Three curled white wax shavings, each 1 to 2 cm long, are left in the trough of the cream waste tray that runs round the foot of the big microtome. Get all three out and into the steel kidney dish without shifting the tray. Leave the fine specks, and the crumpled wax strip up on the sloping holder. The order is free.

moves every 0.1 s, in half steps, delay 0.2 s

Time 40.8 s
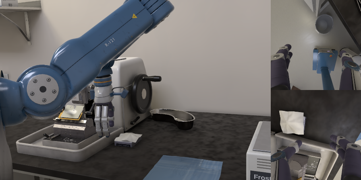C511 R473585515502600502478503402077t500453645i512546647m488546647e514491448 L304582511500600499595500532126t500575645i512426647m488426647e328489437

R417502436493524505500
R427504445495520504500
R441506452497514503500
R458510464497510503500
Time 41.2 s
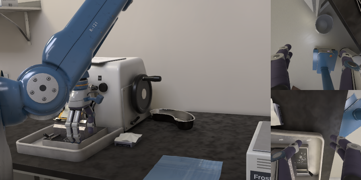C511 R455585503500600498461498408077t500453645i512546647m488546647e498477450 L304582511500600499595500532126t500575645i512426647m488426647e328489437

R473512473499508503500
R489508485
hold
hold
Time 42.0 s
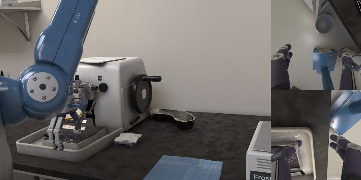C511 R445587498498600497455497411077t500453645i512546647m488546647e482469451 L304582511500600499595500532126t500575645i512426647m488426647e328489437

hold
hold
hold
R509516496
R509534496497500499500
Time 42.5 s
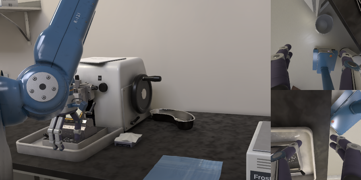C511 R446588498498600497455497411077t500453645i512546647m488546647e482469451 L304582511500600499595500532126t500575645i512426647m488426647e328489437

R509542496
R507540497
R507536495
R508530494
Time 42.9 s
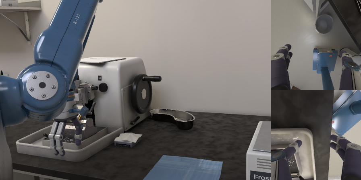C511 R446593498498600496455496411077t500453645i512546647m488546647e480471456 L304582511500600499595500532126t500575645i512426647m488426647e328489437

R508524494
R508518494
R510508498
R512502501
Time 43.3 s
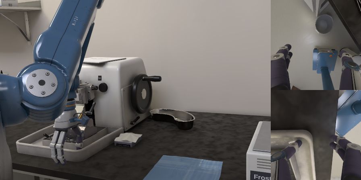C511 R446600498498600496455496411077t500453645i512546647m488546647e478475460 L304582511500600499595500532126t500575645i512426647m488426647e328489437

R513502505
R516502506
R518502507
R521502508t500498501
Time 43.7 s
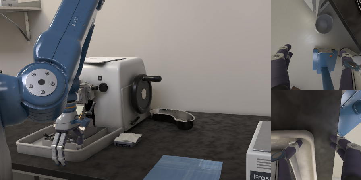C511 R446601500499600497455496411075t500454645i512546647m488546647e478476461 L304582511500600500595500532126t500575645i512426647m488426647e328489437

R524502509t500497501
R526502508
R524502509t500496500
R522502510
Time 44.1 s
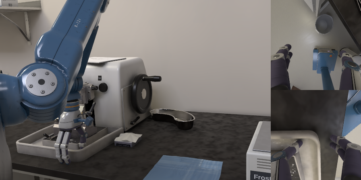C511 R449601503499600497455497411075t500454646i512546647m488546647e481477462 L304582511500600500595500532126t500575645i512426647m488426647e328489437

R516498502
R510496493t500497500
hold
Rt500501500
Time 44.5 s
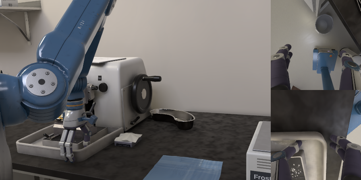C511 R451601505499600497455496411077t500452646i512546647m488546647e484479462 L304582511500600499595500532126t500575645i512426647m488426647e328489437

hold
Rt500502500
R508496492t500505498i500495495m500494495
R508486492t500510492i500488487m500488487
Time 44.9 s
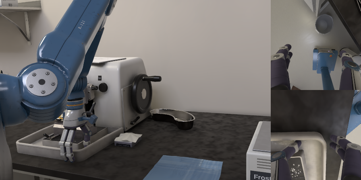C511 R451601505498600496455496411078t500452646i512546647m488546647e485479462 L304582511500600499595500532126t500575645i512426647m488426647e328489437

R508476492t500511488i500487485m500487485
R508466492t500512486i500489488m500489489
R508458494t500510490i500490494m500490494
R510456502500502500500i500490498m500490498
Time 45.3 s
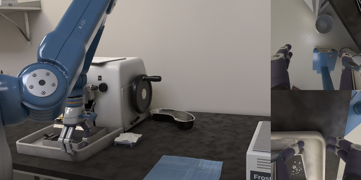C511 R451598505499600496455496411054t500462637i512533634m488533634e485478460 L304582511500600499595500532126t500575645i512426647m488426647e328489437

R514458511502502499500m500494499
R520470526502504499500t500504500i500495500m500495500
R524486535502504499500t500505500i500496500m500495500
R524496540503504497500t500508500i500497500
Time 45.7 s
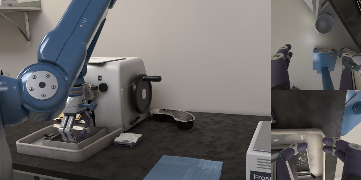C511 R452589507499600497455497411035t500471629i512523631m488524630e487475456 L304582511500600499595500532126t500575645i512426647m488426647e328489437

R522502534t500505499i500498499m500499499
R518506527t500503500i500499500m500499500
R517508519502502499500t500499500i500498500m500498500
R513512510t500504498i500495498m500494498
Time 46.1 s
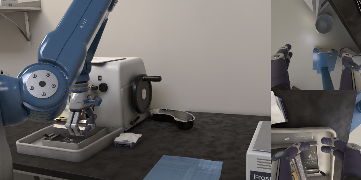C511 R456589516500600498453498412025t500478629i512520630m488520630e487476458 L304582511500600499595500532126t500575645i512426647m488426647e328489437

R510512502502502499500t500501500i500499500m500499500
R507508497t500506498i500496498m500496498
Rt500500501i500502501m500503501
Rt500500501
